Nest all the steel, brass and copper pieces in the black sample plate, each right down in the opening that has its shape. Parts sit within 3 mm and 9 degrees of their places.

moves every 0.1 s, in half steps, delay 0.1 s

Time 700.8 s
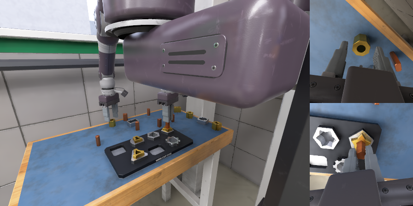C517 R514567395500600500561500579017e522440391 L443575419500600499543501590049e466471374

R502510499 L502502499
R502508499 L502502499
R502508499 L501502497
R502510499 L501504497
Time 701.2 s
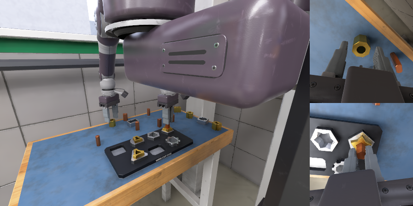C517 R514569395500600500561500579017e522442391 L443576419500600500543500590049e467472374

R501510497 L502504499
R501510497 L502502499
R502508499 L501502497
R502508499 L501504497
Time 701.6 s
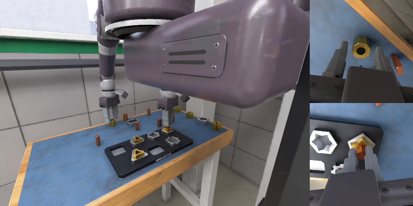C517 R514572395500600500561500579017e522445391 L443577419500600499543501590049e466473374

R502510499501500502500
R502510499 L502502499
R502506499 L502502499
hold
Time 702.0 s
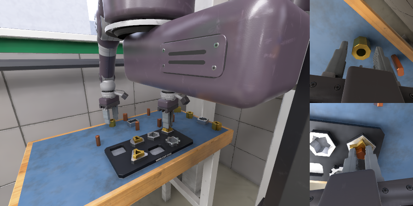C517 R514574395500600500561500579017e523447391 L443578419500600499543501590049e466474374

hold
hold
R501498497500500500513 L501498497500500500460
L501498497500500500460
L501498497500500500460
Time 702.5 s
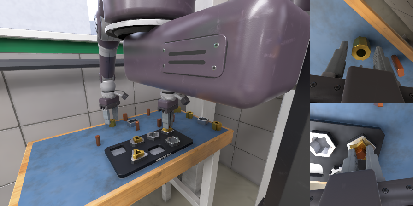C517 R514575395500600500561500579030e524448391 L443579419500600499543501590049e466474374

R502500499 L502498499500500500490
R503492503 L504488499500498500490
R508476510498504501500 L509468495500494500490
R523470526496510501500 L526454483500488500500
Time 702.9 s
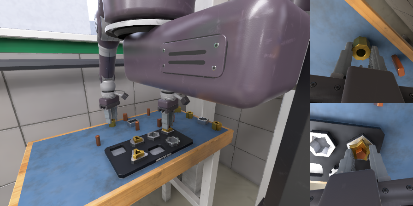C517 R515573396500600500561500579030e526446391 L443577419500600499542500591033e467471374

R545478555497520503500 L560452464500482500500
R560488575497528503522 L584464447500480500500
R567494583497532503500 L594480442498480501500
R566498586499530503500 L596492439497480499500
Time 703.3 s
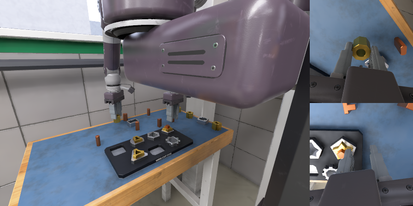C517 R524569408497600496573505568052e541445399 L456569411499600500530500595033e475456371

R564500586500528500500 L595498437499482498500
R566500586502522499500 L595498437499486498500e552472479
R565500584502514499500 L595498437499488498500e553480476
R565502582503506497500 L595498437499490498500
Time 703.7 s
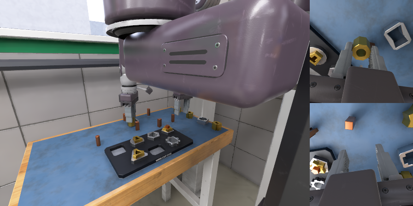C517 R535569425494600496584507554052e550446408 L474569400499600500519500598033e483450367

R565506582504496494500e535518543 L595498437499492498500
R554512569506492492500e526524536 L596498439
R535518543505492490500e511524522 L596498439
R520516521504492492500 L593500438
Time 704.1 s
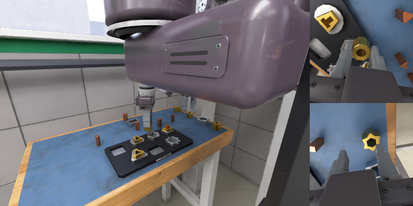C517 R548571441497600497584504555052e559449417 L494569387499600500514500599033e496446362

L589502437499504498500
R501500502 L575502448499506498500
R499498498 L555504463497506499500
L531504479
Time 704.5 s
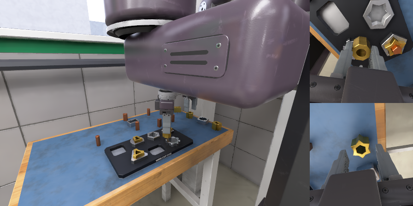C517 R551573444500600499582501558052e560452418 L513569375499600500516500599033e509444358

L511502490
L503500495
hold
hold
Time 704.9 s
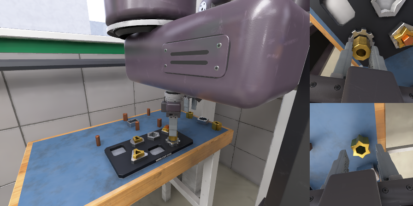C517 R551573445500600499582501558052e560452418 L517570372500600499517501599033e512445357

hold
R499498498
L499498496
R499498496
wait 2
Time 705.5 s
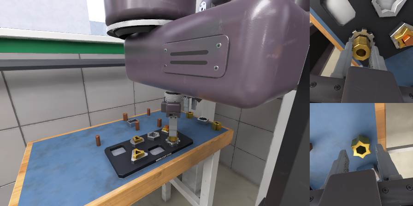C517 R551573444500600499582501558052e559452418 L517570372500600499517501599033e512445357

L499498498
hold
R499500498502500499500 L499500498502500499500
R499502498 L497502499
R499504498 L497506499502502499500
R499504498500502500500 L499508498
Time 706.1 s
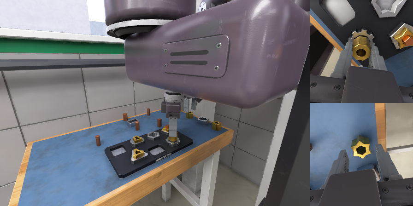C517 R551574444500600500582500558052e559452418 L516570372500600499517501598033e512445357

R499504498 L501508497
R499504498 L501508497
R499506498 L499510498
R499506498 L499510498
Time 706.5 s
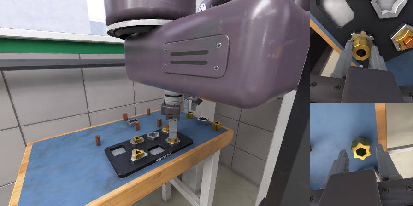C517 R551576445500600499582500557052e559454419 L516573372500600500518500598033e512448358

R499504498 L499508498
R501504496 L499508498
R501504496 L499508498
R499504498 L499510498
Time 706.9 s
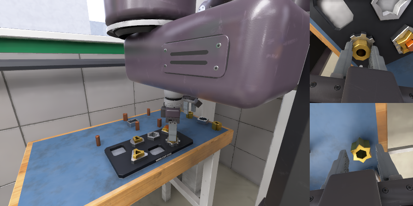C517 R551577445500600499582500557052e559455419 L516575373500600500518500598033e513450359

R499504498 L499508498
L499504498
hold
hold
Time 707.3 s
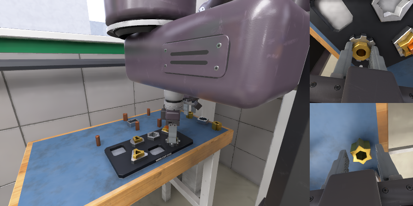C517 R551578444500600499582500557052e559456419 L516577373500600500518500598033e513451359

R499498498500500500460 L499500496500500500512
R499498498500500500460
R499498498502500499460
R499498496502500499490
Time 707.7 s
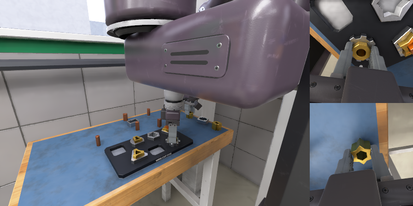C517 R551578445500600499582500557036e559456419 L516577373500600500518500598033e513451359

R499498496500500500490
R499498498500500500490
R499486498 L499490498
R498464494500502500500 L497474499502504499500
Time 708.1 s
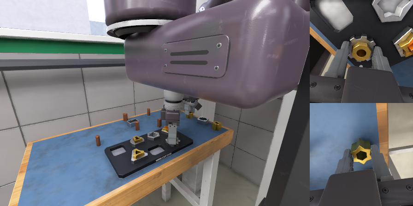C517 R551578444500600499582500557036e559456419 L516577372500600500518500598045e513452359

R485444480 L476464497502512499500
R465432459500498500500 L438466497500522500500
R446442438500492500500 L410476500500526500487
R433466423500484500500 L397488500500526500500
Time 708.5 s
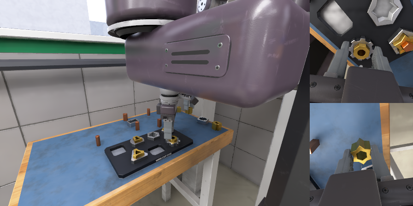C517 R547568440500600500582500557036e557446415 L510571373501600500527500596045e507446358

R428486416498480501500 L394496499501526502500
R428494414498478501500 L395498501499526503500e427498507
R429498412498476501500e470494474 L393500501499528503500e421500515
R428500414498474501500e452502444 L394500499501530502500e422502507
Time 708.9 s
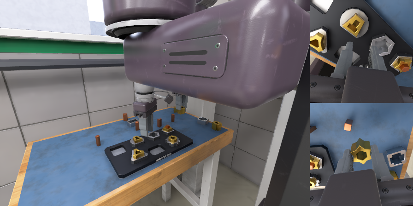C517 R533563424501600500574499567036e546440404 L489570373501600500545499589032e491444357

R427500412498472501500 L396500498501530502500e427506497
R427498412498472501500 L396500498501532504500
R427498412498474501500 L399498501501534504500
R428500414498476501500 L408500501499534503500
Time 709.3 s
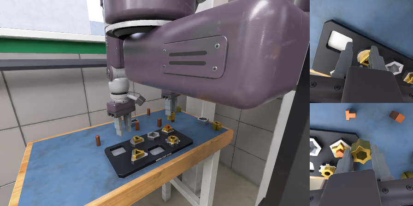C517 R517564406502600500559499581036e536440392 L467570374502600500564499577032e475445356

R428506416499476503500 L412500502499534503500
R434516421499480503500 L420502501499532503500
R448522437499486503500 L437502500499528503500
R470526461 L458502499501520502500
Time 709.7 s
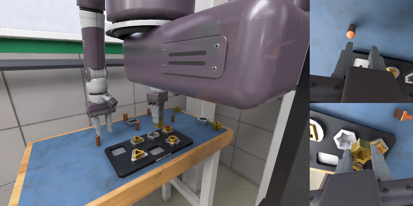C517 R501566387501600501544499590036e525445378 L446570374502600500582499557032e462449354

R488522483 L477502501501510502500
L494500502499504503500
L501498502
hold
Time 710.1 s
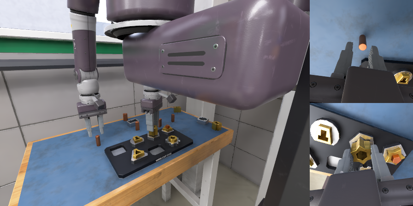C517 R498570383501600500543499590036e523448377 L442571374501600500586499551032e460450354

hold
hold
hold
R503500501 L504498501
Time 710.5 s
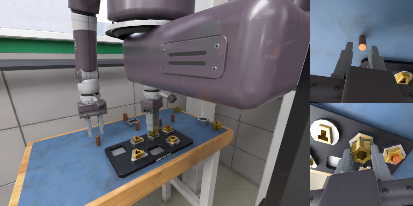C517 R498570383501600500543500590036e523448377 L442571374501600499586500551032e460450354

hold
hold
hold
L503498501500502500500
R504498501 L503502501500506500500
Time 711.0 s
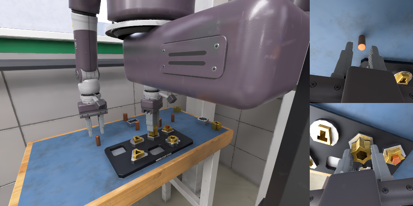C517 R498570384501600500543500590036e523448378 L442571375501600499586500551032e461450354

R504502501 L503504501501508502500
R502506499 L503506501
R502508499 L503506501
R502510499 L502504499
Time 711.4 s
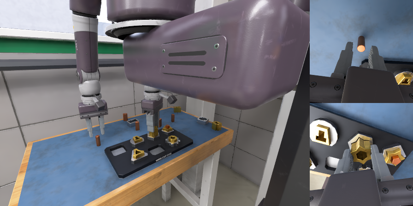C517 R498571384501600500543500590036e523449378 L442572375500600499588500547032e461451354

R502510499 L502504499
R502508499 L502506499
R502508499 L502506499
R502508499 L502504499
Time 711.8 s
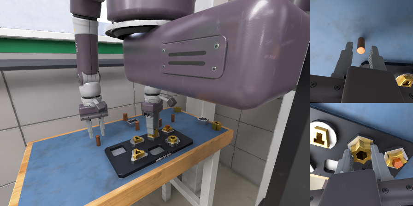C517 R498574384501600500543500590036e522451378 L442574375500600499588500547032e460452355

R502508499 L502504499
R502508499 L502504499
R502508499 L504504499
L504502499
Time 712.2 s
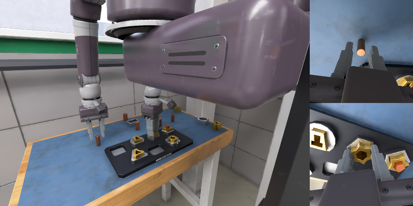C517 R498576384501600500543500590036e522453378 L442575375500600500588500547032e460454355

R502498499
hold
hold
R502500499500500500513 L502498499500500500468
hold
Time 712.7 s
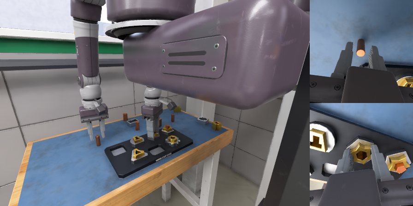C517 R498577384501600500543500590036e521454378 L442576375500600500588500547032e460454355

hold
hold
R504492501 L502492499500498500500
R508476504500496500500 L506470498500494500500
